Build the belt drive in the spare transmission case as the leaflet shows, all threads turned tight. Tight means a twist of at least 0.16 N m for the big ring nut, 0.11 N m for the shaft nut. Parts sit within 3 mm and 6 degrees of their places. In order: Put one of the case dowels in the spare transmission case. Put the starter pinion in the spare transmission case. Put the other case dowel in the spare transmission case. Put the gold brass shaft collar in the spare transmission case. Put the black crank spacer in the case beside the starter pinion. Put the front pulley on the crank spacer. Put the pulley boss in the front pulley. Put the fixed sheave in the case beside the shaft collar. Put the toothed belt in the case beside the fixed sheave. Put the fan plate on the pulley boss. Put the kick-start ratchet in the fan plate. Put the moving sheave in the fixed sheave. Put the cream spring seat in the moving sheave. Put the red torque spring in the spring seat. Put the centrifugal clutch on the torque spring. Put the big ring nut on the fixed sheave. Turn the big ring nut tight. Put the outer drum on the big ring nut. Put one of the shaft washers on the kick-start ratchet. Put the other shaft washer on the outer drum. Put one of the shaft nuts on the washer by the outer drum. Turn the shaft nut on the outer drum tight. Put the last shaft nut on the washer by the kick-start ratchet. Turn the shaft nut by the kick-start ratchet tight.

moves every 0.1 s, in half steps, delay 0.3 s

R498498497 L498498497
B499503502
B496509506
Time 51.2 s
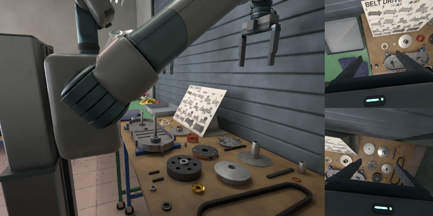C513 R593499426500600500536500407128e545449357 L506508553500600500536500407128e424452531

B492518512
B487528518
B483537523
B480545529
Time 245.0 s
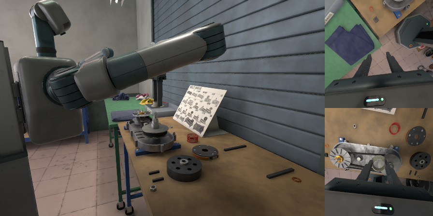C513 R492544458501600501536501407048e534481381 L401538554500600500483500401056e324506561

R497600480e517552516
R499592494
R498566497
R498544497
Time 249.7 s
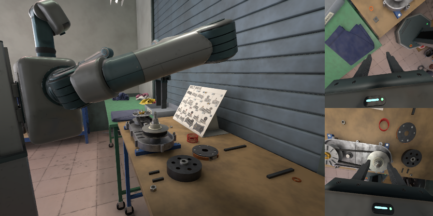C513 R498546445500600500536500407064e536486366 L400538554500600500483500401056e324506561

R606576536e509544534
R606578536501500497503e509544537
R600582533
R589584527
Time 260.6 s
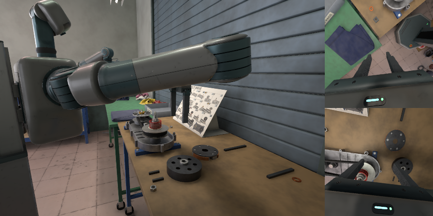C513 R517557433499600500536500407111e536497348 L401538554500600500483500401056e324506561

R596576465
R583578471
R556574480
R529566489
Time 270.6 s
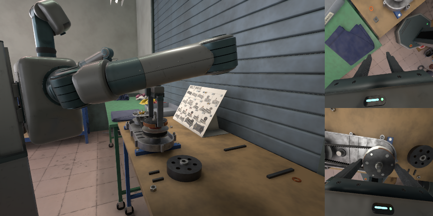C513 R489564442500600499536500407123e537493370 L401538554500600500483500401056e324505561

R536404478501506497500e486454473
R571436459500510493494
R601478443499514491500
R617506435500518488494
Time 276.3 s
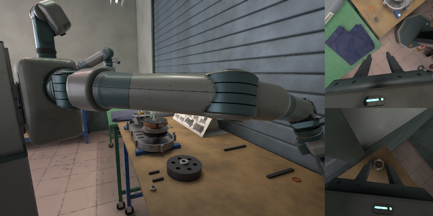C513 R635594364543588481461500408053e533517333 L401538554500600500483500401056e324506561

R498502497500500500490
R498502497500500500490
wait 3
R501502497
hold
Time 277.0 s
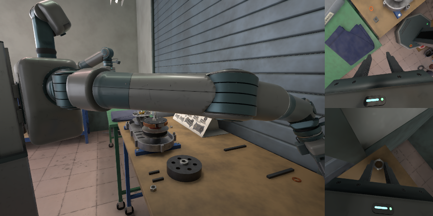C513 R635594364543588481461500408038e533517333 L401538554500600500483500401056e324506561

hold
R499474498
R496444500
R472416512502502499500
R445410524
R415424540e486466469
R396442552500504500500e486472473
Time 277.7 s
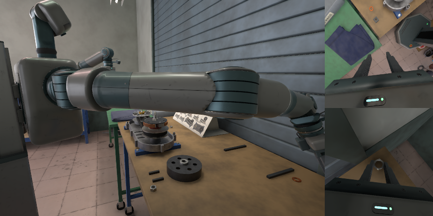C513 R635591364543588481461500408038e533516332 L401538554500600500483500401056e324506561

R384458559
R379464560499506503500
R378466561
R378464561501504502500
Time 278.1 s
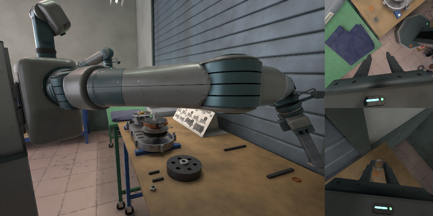C513 R620576372544588481459501409038e529511324 L400538554500600500484500401056e324506561

R378466561501504502500
R379464562501506502500
R379464562
R377464563499504503500e522472552
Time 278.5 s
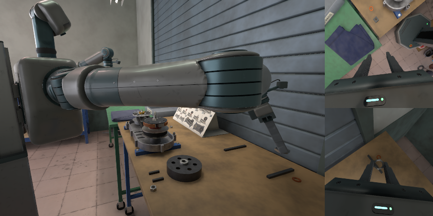C513 R599569383544588480457501410038e527509320 L401538554500600500483500401056e324506561

R376466562499504503500
R376466562499506503500
R378466561
R378464561499504503500e528462584
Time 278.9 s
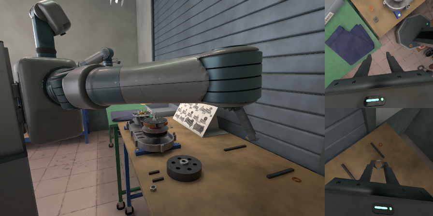C513 R579563394543588479455501411038e528507323 L401538554500600500483500401056e324505561

R378464561499504503500e523436591
R377464563499504503500e516408603
R376464562499506503500e507388611
R376464562e495376618
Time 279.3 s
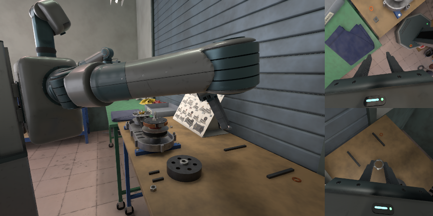C513 R558556405543588478453501412038e532502331 L401538554500600500483500401056e324505561

R375462560501506502500e483374623
R377462559e475380628
R376464562501506502500e472398634
R376464562e470414638
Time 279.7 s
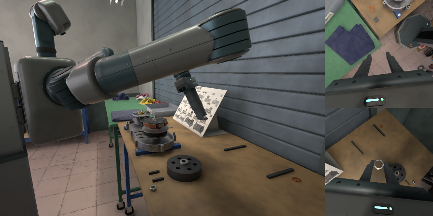C513 R537550416542588477451500413038e533486346 L401538554500600500484500401056e324505561

R376464562499506503500e463424640
R376464562e456432639
R374466563500506504500e449438639
R378476561e445448637
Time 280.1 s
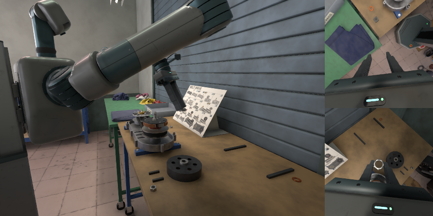C513 R517543427542588476448501414038e528468365 L401538554500600500483500401056e324505561

R401518549e459478628
R429564534501502502500e479514616
R461590517e498540593
R483588506e506546571
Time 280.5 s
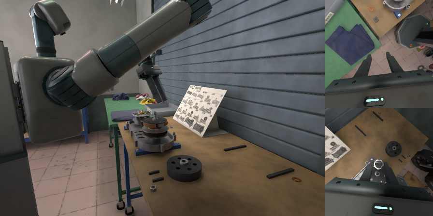C513 R496537438540588475446500416038e520456386 L401538554500600500483500401056e324505561

R493568500
R496546498
R498528497
R498516497
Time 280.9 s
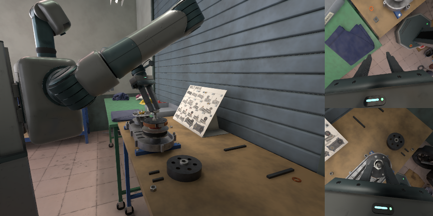C513 R490551442540588474445500416038e518459400 L401538554500600500484500401056e324505561

R501510497
hold
R501502497
hold
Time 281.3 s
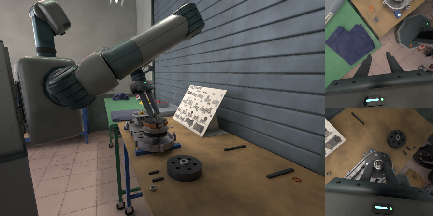C513 R489555442540588474445500416038e520462403 L401538554500600500483500401056e324505561

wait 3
R500506496
R500510496
R500514496
R500516496
R500514496
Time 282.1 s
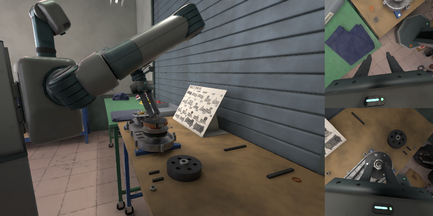C513 R489556442540588475445500416038e520463403 L401538554500600500483500401056e324505561

hold
R499506498
hold
hold
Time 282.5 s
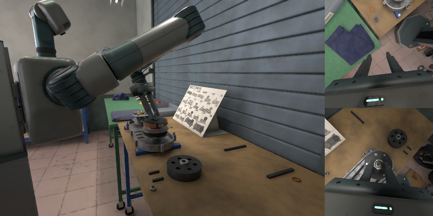C513 R489558441540588474445500416038e520464404 L401538554500600500483500401056e324505561

R501502497
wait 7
R501502497500500500514
hold
hold
R498502497507500507500
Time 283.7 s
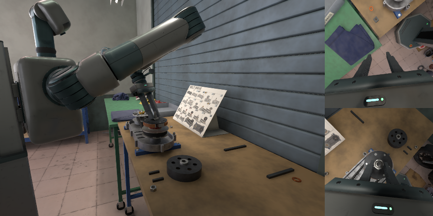C513 R489558441539588474445500416038e521464404 L401538554500600500483500401056e324505561

R498504497514500519500
R501506497519500528500
R501506497523500533500
R501504497524500535500
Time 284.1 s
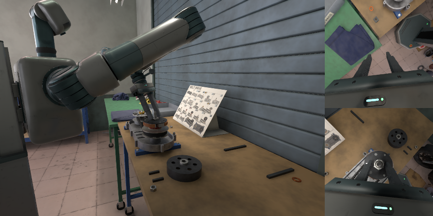C513 R489559442539589475445500416052e521465404 L401538554500600500483500401056e324505561

R498502497522500536500
R496500498521500534500
R499500498523500533500e524548417
R499500498517472527500
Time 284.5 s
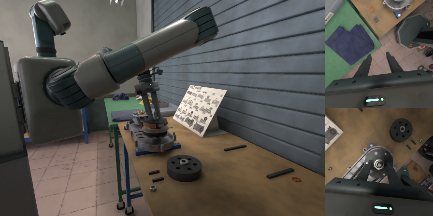C513 R490559442524596485445500416052e529471387 L401538554500600500483500401056e324505561

R501502497508434516500
R499502498501404506500e510526505
R499502498500390500500
R499500498500384500500e507518519
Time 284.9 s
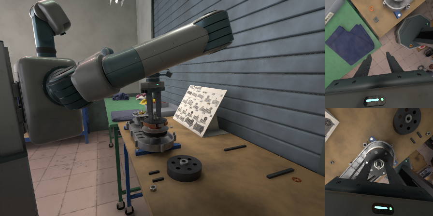C513 R489559442503600499448500414052e533479370 L401538554500600500483500401056e324505561

R500500496500382500500
R500502496500382500500
R501502497500382500500e506520522
R501502497500384500500
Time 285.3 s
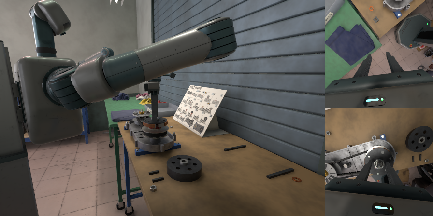C513 R489559442500600500507500400052e535483368 L401538554500600500483500401056e324505561

R501502497500384500500
R498502497500384500500e505518520
R500502496500384500500
R501502497500410500500
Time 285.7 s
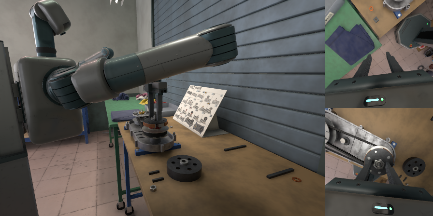C513 R489559442500600500563500422052e536487369 L401538554500600500483500401056e324505561

R501502497500448500500
hold
hold
hold
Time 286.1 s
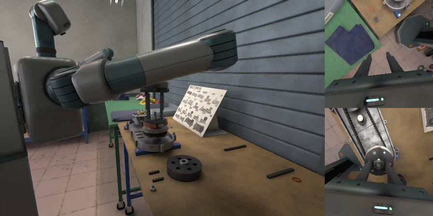C513 R489559442500600500599500485052e537490369 L401538554500600500483500401056e324505561

R498502497500500500460
R500502496500500500460
R500502496500500500490
R500502496500500500490
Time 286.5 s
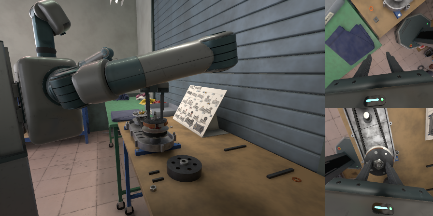C513 R489559442500600500600500494052e537491369 L401538554500600500483500401056e324505561

R500502496500500500490
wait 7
R500504496500544500500e497490518
R500504496500590500500
R500504496500622500500e495478515
R498504497500632500500
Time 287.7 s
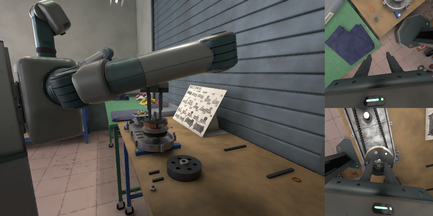C513 R489559442500600500600500494038e537491369 L401538554500600500483500401056e324505561

R498504497500636500500
R498504497500636500500e494480518
R498504497500636500500
R498504497500636500500e492474517
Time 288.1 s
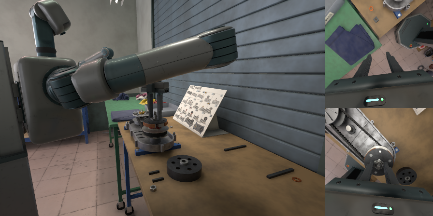C513 R489559442500600500585500447038e536488369 L401538554500600500483500401056e324505561

R498504497500636500500
R498504497500638500500e492474517
R499504498500638500500
R497504499500636500500e492474521
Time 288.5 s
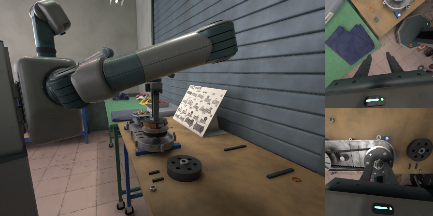C513 R489559442500600500511500401038e535484368 L401538554500600500483500401056e324505561

R497504499500636500500
R497504499500636500500e491470520
R499504498503636501500
R499504498502636499500
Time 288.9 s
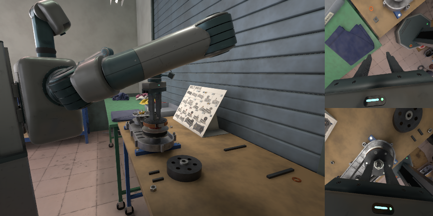C513 R489559441500600500444500417038e534480368 L401538554500600500483500401056e324505561

R499504498500636500500e489474521
R500504500500638500500
R500504500500638500500e486468523
R500504500502636499500
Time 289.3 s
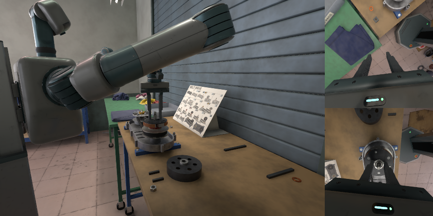C513 R489559441500600500400500493038e532475368 L401538554500600500483500401056e324505561

R500502500502636499500e485466521
R500502500502636499500
R502502499500636500500e481464523
R502500499500636500500
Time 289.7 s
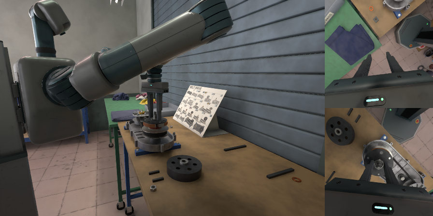C513 R489559441500600500419500559038e530470368 L400538554500600500483500401056e324505561

R502500499500636500500
R501500497500628500500e480462524
R501500497500592500500
hold
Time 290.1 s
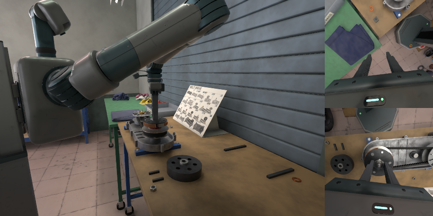C513 R489559442500600500487500599038e527465368 L401538554500600500483500401056e324505561

hold
hold
hold
hold
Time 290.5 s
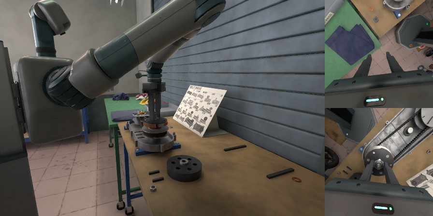C513 R489560442500600500551500586038e524460369 L401538554500600500483500401056e324505561

R501500497500500500514
hold
hold
hold
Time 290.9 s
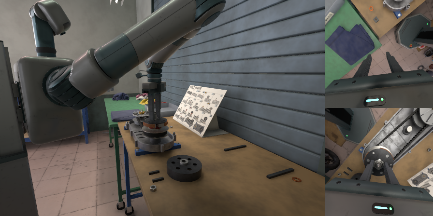C513 R489559442500600500554500584043e524460369 L401538554500600500483500401056e324505561

R500502496500476500500
R500502496502434499500
R501502497502396499500
R501502497500374500500e519534519
R501500497500368500500
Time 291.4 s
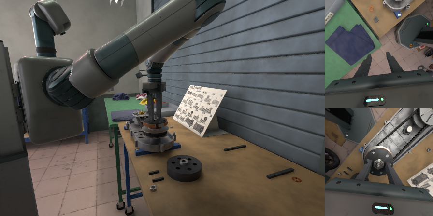C513 R489559442500600500551500586052e524460369 L401538554500600500483500401056e324505561

R500500496500366500500
R498500497500364500500e516532518
R498502497500364500500
R501502497500364500500e514528519
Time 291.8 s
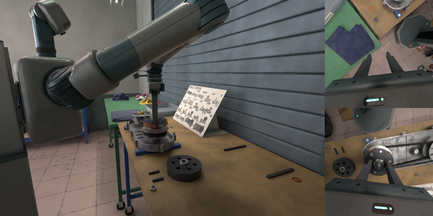C513 R489559442500600500487500599052e527465368 L401538554500600500483500401056e324505561

R501502497500364500500
R501502497500366500500e514528519
R501502497501366502500
R501502497501364502500e510526517
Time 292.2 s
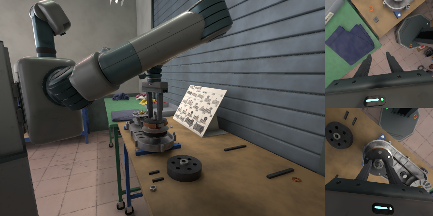C513 R489559442500600500426500567052e530471368 L401538554500600500483500401056e324505561

R500502496500364500500
R500500496502364499500
R498500497500366500500e511526519
R501502497500366500500
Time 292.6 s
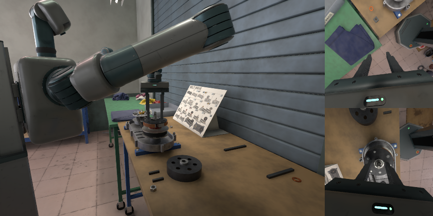C513 R489559442500600500400500493052e532476368 L401538554500600500483500401056e324505561

R501502497500364500500e508524521
R501502497500364500500
R499502498500364500500e508522521
R499502498500364500500
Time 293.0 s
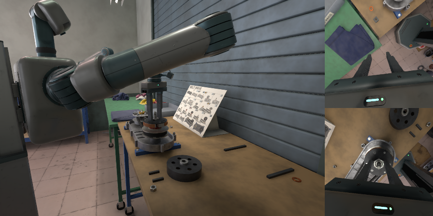C513 R489559442500600500444500417052e534480368 L401538554500600500483500401056e324505561

R501500497500364500500e506522522
R500500496500366500500
R500502496500366500500e507522519
R500502496500366500500
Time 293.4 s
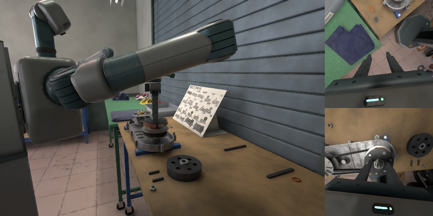C513 R489559442500600500511500401052e535485369 L401538554500600500483500401056e324505561

R501502497500364500500e505520523
R501500497500388500500
R501502497500432500500
R498502497500470500500
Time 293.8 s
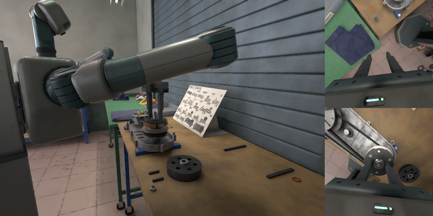C513 R489559442500600500579500439052e536489369 L401538554500600500483500401056e324505561

hold
hold
R501500497
R501500497500500500460
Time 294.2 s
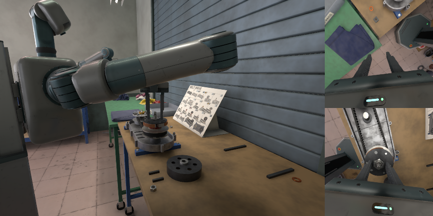C513 R489559442500600500600500493052e537491369 L401538554500600500483500401056e324505561

R501500497502500499460
R501502497502500499460
hold
hold
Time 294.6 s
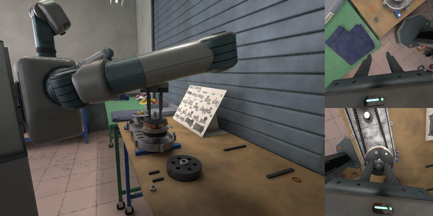C513 R489559442500600500600500495038e537491369 L401538554500600500483500401056e324505561

hold
R500502496500546500500
R500502496500590500500e496486516
R500502496500622500500
R498502497500632500500e495476515
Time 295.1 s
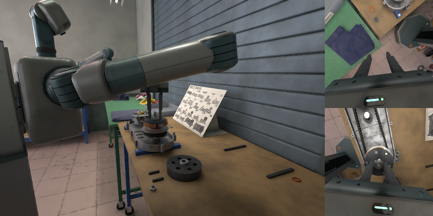C513 R489559442500600500600500494038e537491369 L401538554500600500483500401056e324505561

R498502497500634500500
R498502497500636500500e493474516
R498502497500636500500
R498502497500636500500
